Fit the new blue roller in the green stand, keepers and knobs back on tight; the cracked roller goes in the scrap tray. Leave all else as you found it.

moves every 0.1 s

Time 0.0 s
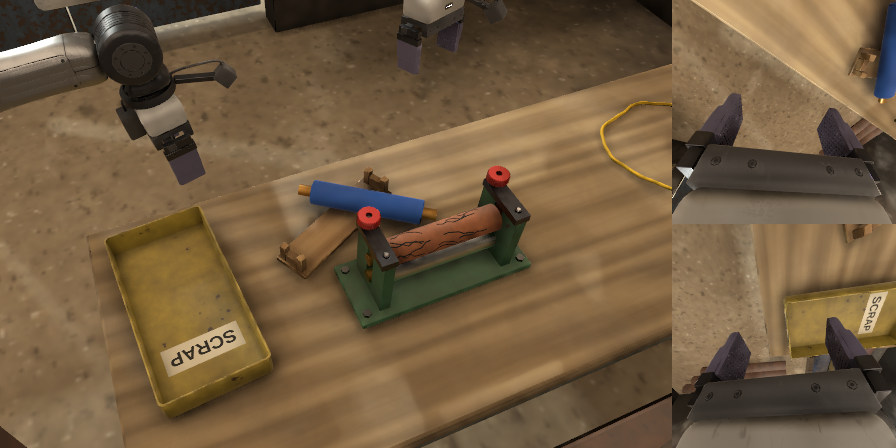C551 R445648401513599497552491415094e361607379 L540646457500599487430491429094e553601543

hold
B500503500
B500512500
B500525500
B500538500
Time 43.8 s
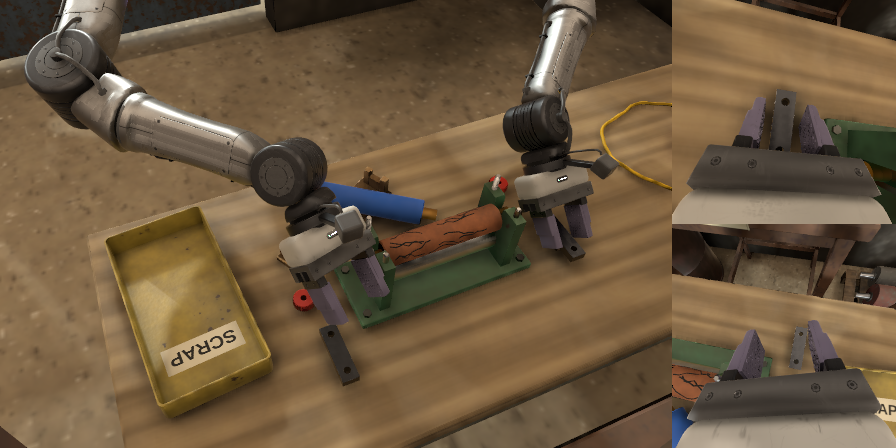C551 R509652341545563437424489436056e416621409 L590677385529566430408500462043e601629493

R513474511496482505500e496478495
R514478513496482504500
R515483516496482504500
R516487518496482504500
R517491520495482505500
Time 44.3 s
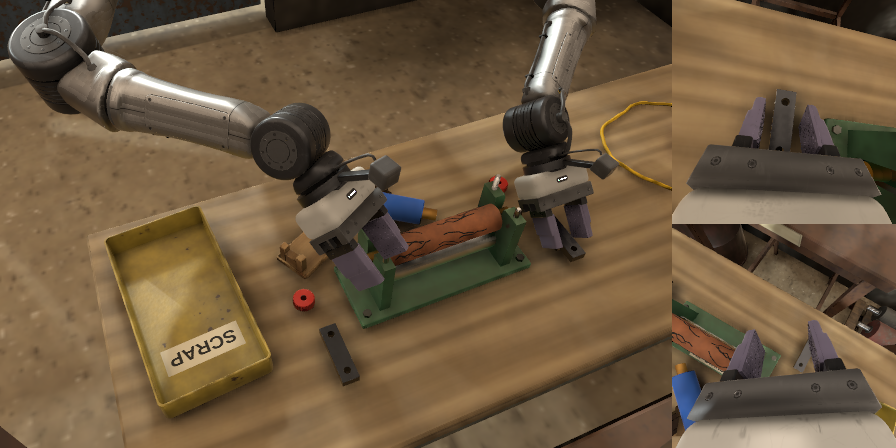C551 R516642349558563449450478416056e415612407 L590677385529566430408500462043e601629493

R519495523496481505500
R520499525496481504500
R520502527496482504500
R520504528496482505500
R521504529496482505500
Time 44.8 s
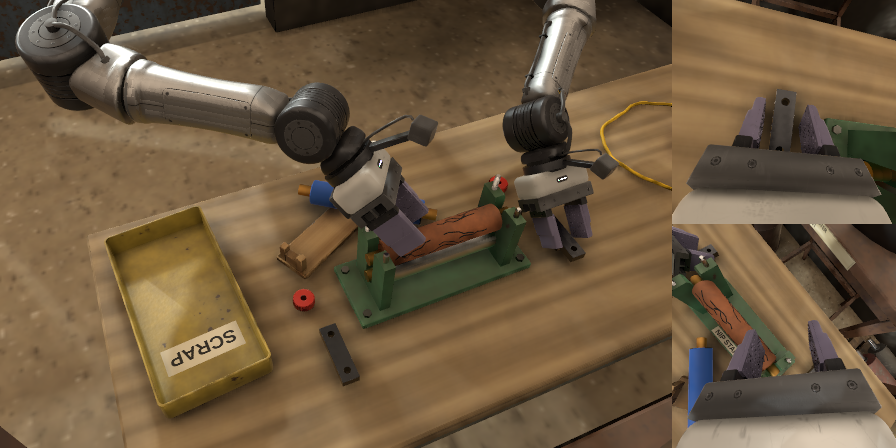C551 R527642363568565467485468407056e419610407 L590677385529566430408500462043e601629493

R521504528495482504500
R521504528495482504500
R520505528496482504500e514495499
R520505528496482505500e514496500
R519506527496482505500e517498500
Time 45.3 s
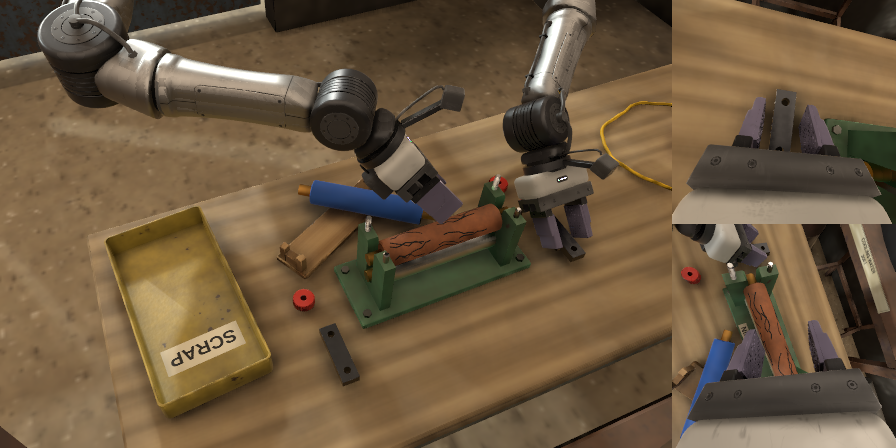C551 R537644377571568482515460409056e425609406 L590677385529566430408500462043e601629493

R517509523496483504500e517503501
R515514516497486503500
R511524506498492502500
R508531498
R505530494
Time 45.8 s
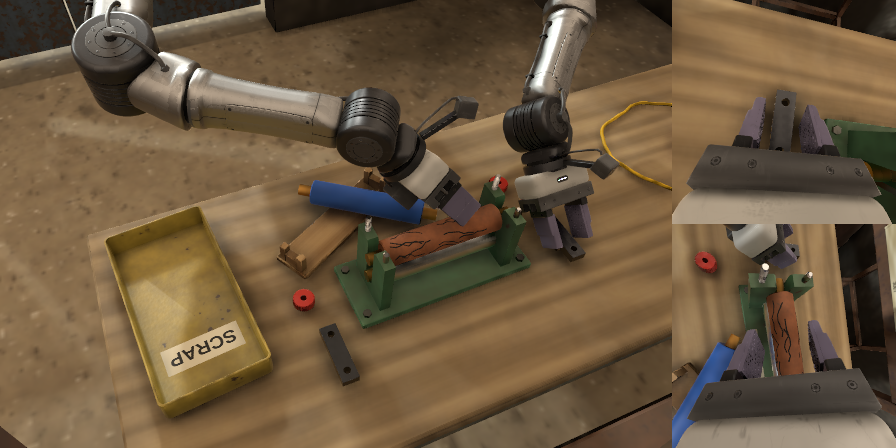C551 R544655383570571493535458416056e433613408 L590677385529566430408500462043e601629493

R504524493500500500500
R503518492
R502515493
R501508496
hold
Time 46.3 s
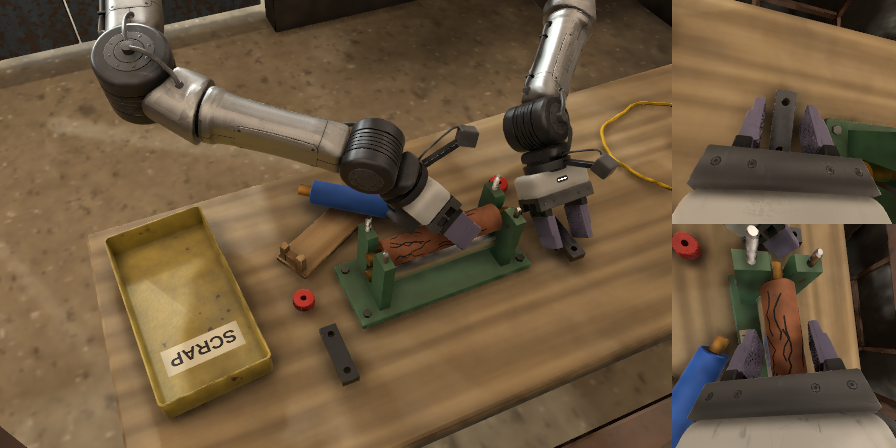C551 R546663380570571493535458416056e437619410 L590677385529566430408500462043e601629493

hold
R500500500500500500460
R500500500500500500460
R500500500500500500460
hold
R500500500500500500460
R500500500500500500460
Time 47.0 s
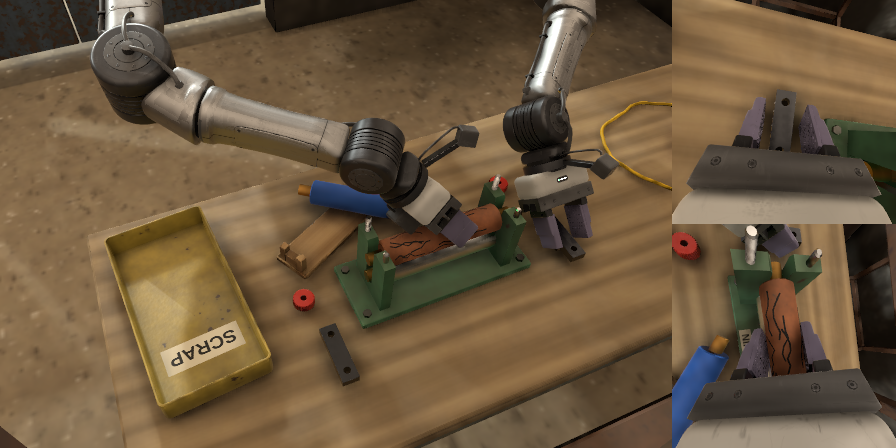C551 R546662380570571493535457416040e437619410 L590677385529566430408500462043e601629493

hold
hold
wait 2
R500491500
R500481500
R500472500
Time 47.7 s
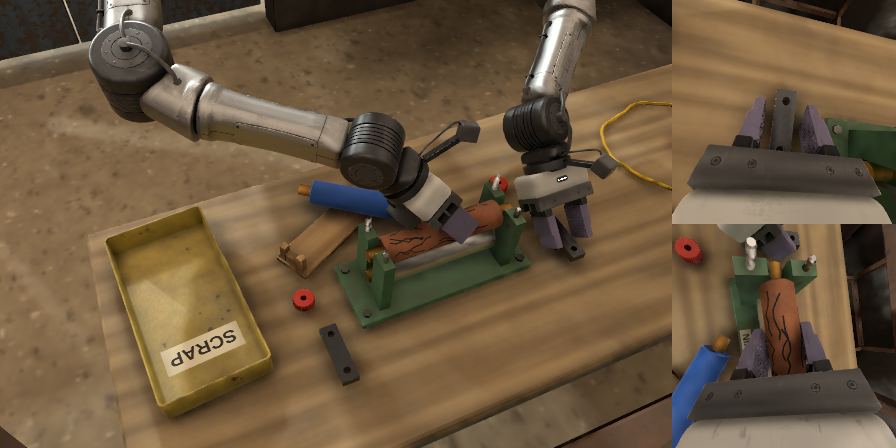C551 R545659380570571493535458416040e436618409 L590677385529566430408500462043e601629493

R501467500
R500461500
R497458498500501500500
R485465495502505500500
R471477491503511499500
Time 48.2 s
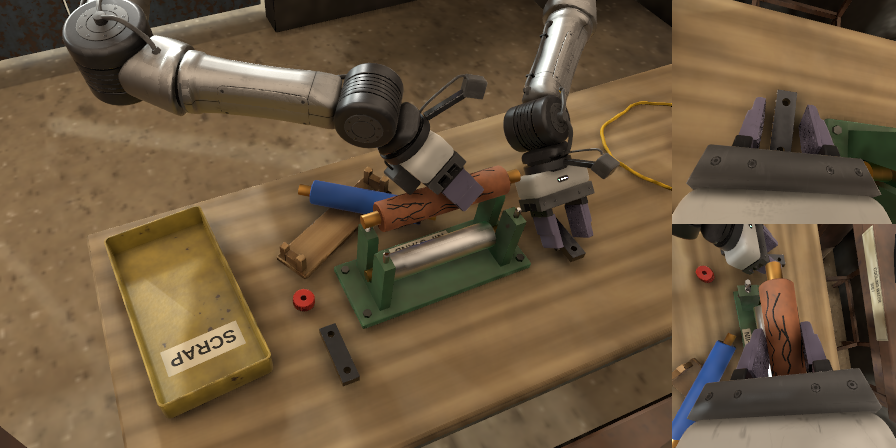C551 R544642379570571492532459415040e433608407 L590677385529566430408500462043e601629493

R459488488504516498500
R454495487505518498500
R452499487506518498500
R452499487506519498500e458496503
R452499486506519498500e459496505
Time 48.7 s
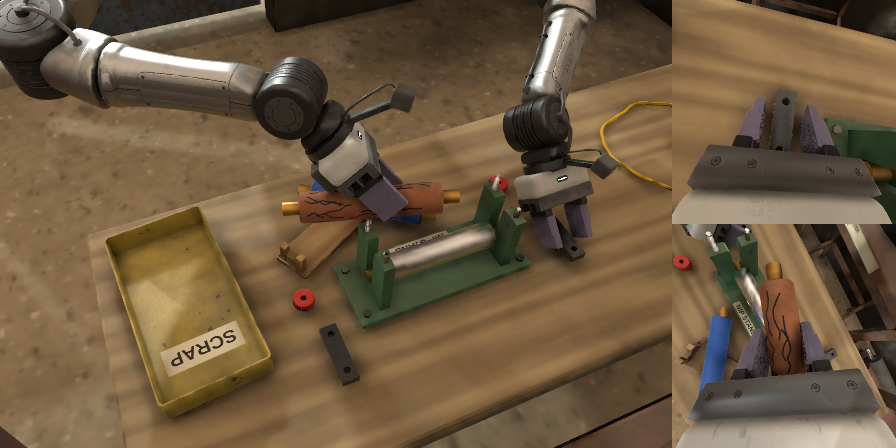C551 R518639372567570475498467405040e411606407 L590677385529566430408500462043e601629493

R451499486506519498500e460497507
R451500486506519498500e461499509
R452499487506519498500
R452499487506519498500
R451499487506518499500
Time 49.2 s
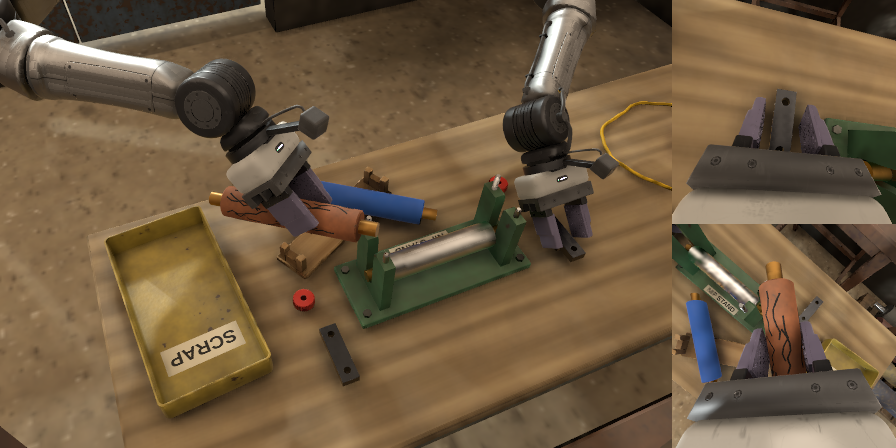C551 R492640365558571461465479409040e391605411 L590677385529566430408500462043e601629493

R451499487506518499500
R451499487506519498500
R451499487506519498500e472497514
R451499487505519498500e474495514
R451499487505519498500e474495515
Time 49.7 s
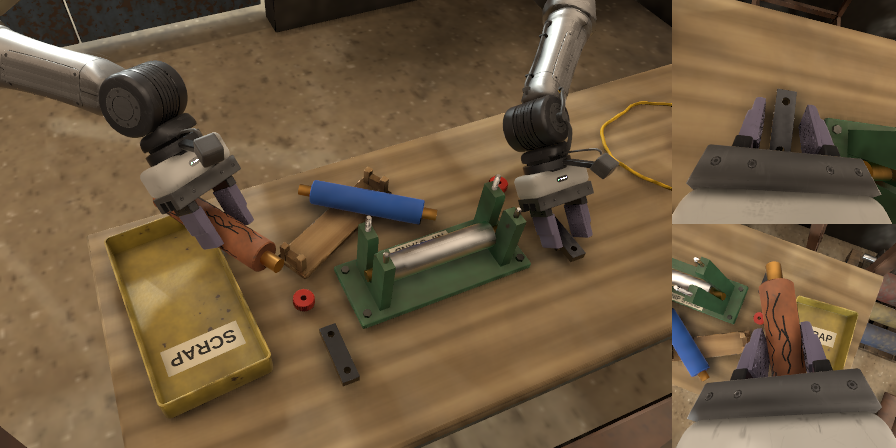C551 R467640359546574450435489425040e375604419 L590677385529566430408500462043e601629493

R452503488506519498500e476496515
R459513490506518499500
R469525492506517499500
R483539495505515499500
R493545498504513499500
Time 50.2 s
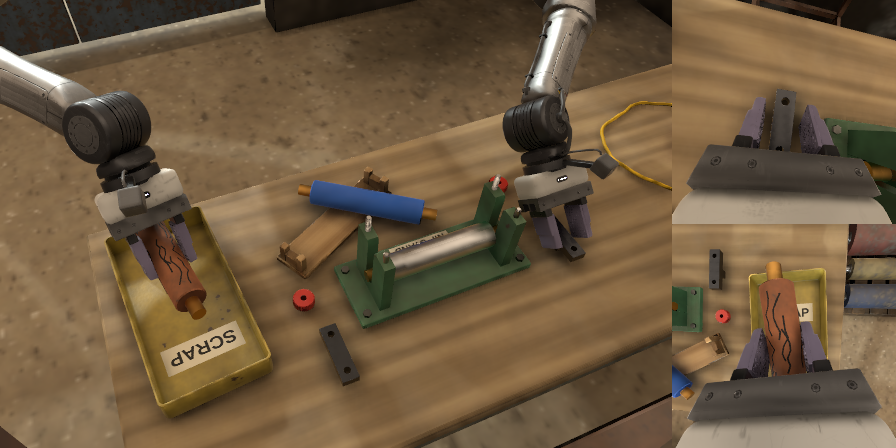C551 R451653354532578446415498447040e367607424 L590677385529566430408500462043e601629493

R499540501503509499500
R500527501502506499500
R500513500501503500500
hold
L500500499
hold
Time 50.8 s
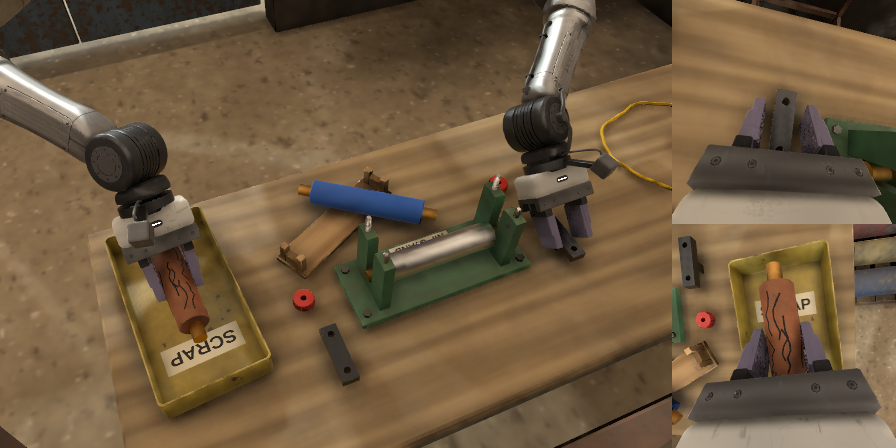C551 R451663355528579445411500454040e370612423 L590677385529566430408500462043e601629493

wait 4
R499498499
hold
hold
hold
R500507500
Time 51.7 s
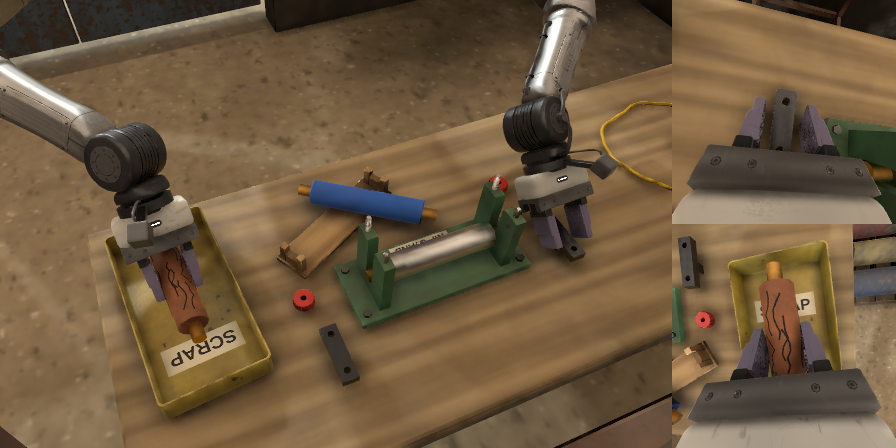C551 R450663354529579445411500454040e370612424 L590677385529566430408500462043e601629493

R500517500e503504499
R500524500e504507499
R500523500e504507499
R500520500
R500516500
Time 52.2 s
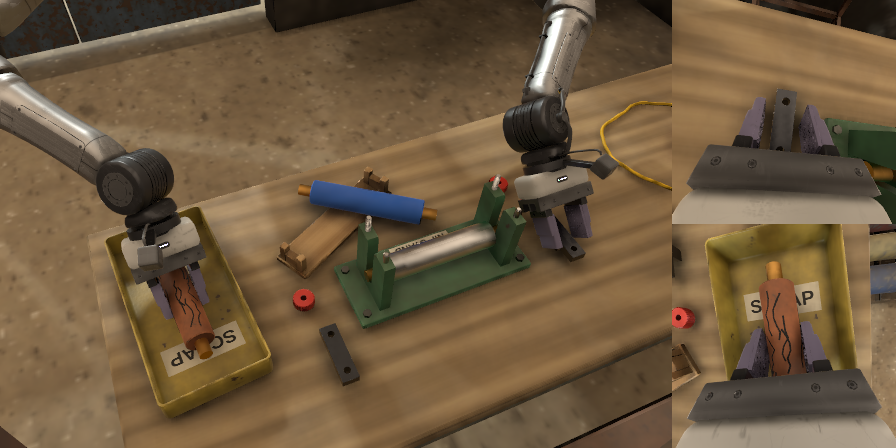C551 R451674354529579445411500454040e372616423 L590677385529566430408500462043e601629493

R500511500501501500500
R500507500
R500503500500500500500
hold
hold
R500501500500500500516
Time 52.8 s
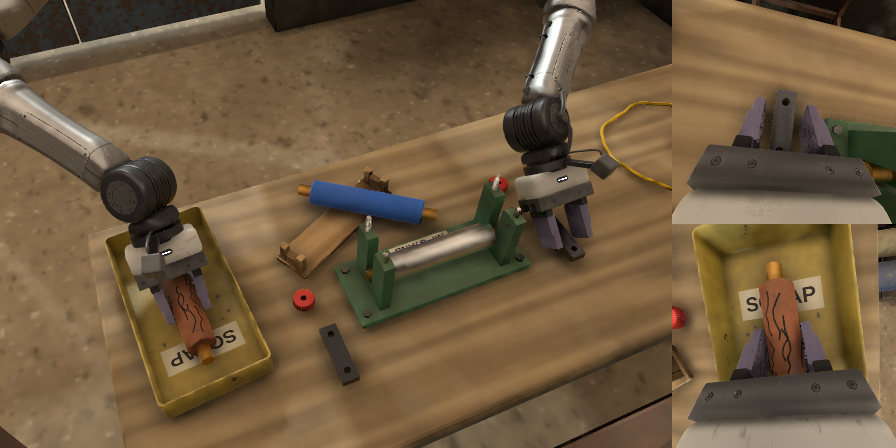C551 R451678354528579446411500454040e372618423 L590677385529566430408500462043e601629493

hold
hold
hold
hold
hold
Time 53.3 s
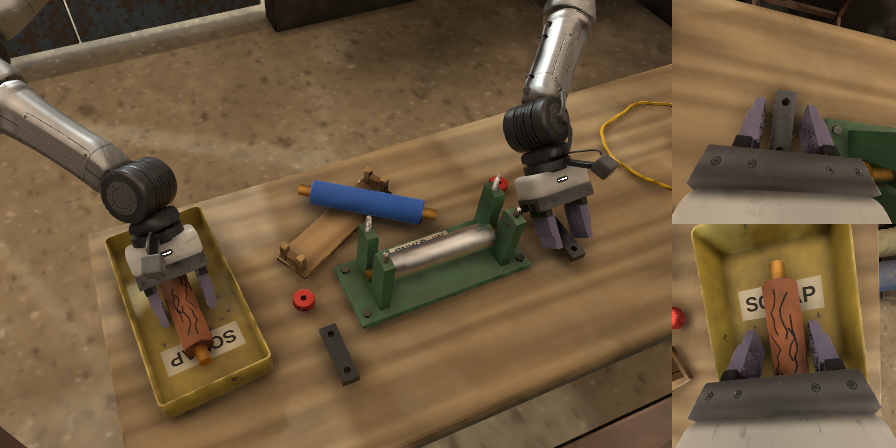C551 R451678354528579446411500454056e373618423 L590677385529566430408500462043e601629493

R500498500
R500489500
R500479500
R504469503500499500500
R511464506500497500500
